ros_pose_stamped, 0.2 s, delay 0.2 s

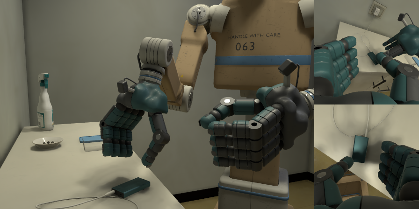R 590 -249 88, 30 -11 -95, -13 -99 7, 65, tips 0 -47 180, 43 44 183, 14 44 183, -14 44 183, -43 44 183. L 627 -30 171, 44 -85 -28, -74 -53 42, 44, tips 0 36 180, 43 -34 184, 14 -34 184, -14 -34 184, -43 -34 184. Camera 1162 86 302, -90 -42 -14, -42 91 0
right_pose: {position: {x: 0.5900, y: -0.2491, z: 0.0881}, orientation: {x: 0.985, y: -0.059, z: 0.154, w: 0.046}}
right_gripper: {position: 0.0651}
right_thumb: {thumb_x: 0.0000, thumb_y: -0.0469, thumb_z: 0.1804}
right_index: {index_x: 0.0427, index_y: 0.0440, index_z: 0.1835}
right_middle: {middle_x: 0.0142, middle_y: 0.0440, middle_z: 0.1835}
right_ring: {ring_x: -0.0142, ring_y: 0.0440, ring_z: 0.1835}
right_little: {little_x: -0.0427, little_y: 0.0440, little_z: 0.1835}
left_pose: {position: {x: 0.6272, y: -0.0298, z: 0.1712}, orientation: {x: 0.762, y: -0.249, z: 0.428, w: 0.418}}
left_gripper: {position: 0.0441}
left_thumb: {thumb_x: 0.0000, thumb_y: 0.0361, thumb_z: 0.1800}
left_index: {index_x: 0.0427, index_y: -0.0338, index_z: 0.1837}
left_middle: {middle_x: 0.0142, middle_y: -0.0338, middle_z: 0.1837}
left_ring: {ring_x: -0.0142, ring_y: -0.0338, ring_z: 0.1837}
left_little: {little_x: -0.0427, little_y: -0.0338, little_z: 0.1837}

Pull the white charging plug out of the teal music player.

right_pose: {position: {x: 0.6008, y: -0.2301, z: 0.0858}, orientation: {x: 0.985, y: -0.133, z: 0.111, w: 0.018}}
right_gripper: {position: 0.0661}
right_thumb: {thumb_x: 0.0000, thumb_y: -0.0473, thumb_z: 0.1804}
right_index: {index_x: 0.0427, index_y: 0.0437, index_z: 0.1835}
right_middle: {middle_x: 0.0142, middle_y: 0.0437, middle_z: 0.1835}
right_ring: {ring_x: -0.0142, ring_y: 0.0437, ring_z: 0.1835}
right_little: {little_x: -0.0427, little_y: 0.0437, little_z: 0.1835}
left_pose: {position: {x: 0.6270, y: -0.0298, z: 0.1713}, orientation: {x: 0.762, y: -0.249, z: 0.428, w: 0.418}}
left_gripper: {position: 0.0446}
left_thumb: {thumb_x: 0.0000, thumb_y: 0.0367, thumb_z: 0.1801}
left_index: {index_x: 0.0427, index_y: -0.0341, index_z: 0.1831}
left_middle: {middle_x: 0.0142, middle_y: -0.0341, middle_z: 0.1831}
left_ring: {ring_x: -0.0142, ring_y: -0.0341, ring_z: 0.1831}
left_little: {little_x: -0.0427, little_y: -0.0341, little_z: 0.1831}
